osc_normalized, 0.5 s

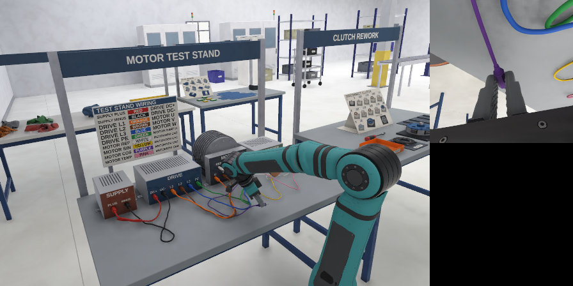R 434 -61 57, -20 -46 -87, 92 -39 -1, 12. Base. Camera -438 643 735, 82 -46 -33, -51 -86 -5

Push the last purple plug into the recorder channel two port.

[0.005, -0.590, 0.138, -0.004, 0.008, 0.547, 1.00, 0.000, 0.000, 0.000]
